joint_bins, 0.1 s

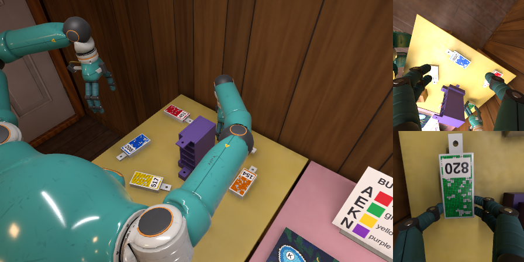R joints 100 29 -73 44 79 -92 -136, 642 -149 36, -3 -18 -98, -99 14 0, 50, tips 0 -33 145, 12 33 146, -12 33 146. L joints 105 83 -55 120 -67 97 82, 405 221 258, 3 -9 -100, 96 29 0, 102, tips 0 60 146, 12 -59 147, -12 -59 147. Torso joints 429. Base. Camera -76 -385 832, 61 33 -72, 47 -88 0

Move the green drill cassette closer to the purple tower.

127 128 128 127 128 129 128 71 128 128 128 128 128 128 128 128 128 128 128 128 128 128 128 128 207 128 128 128 128 128 128 128 128 128 128 128 128 128
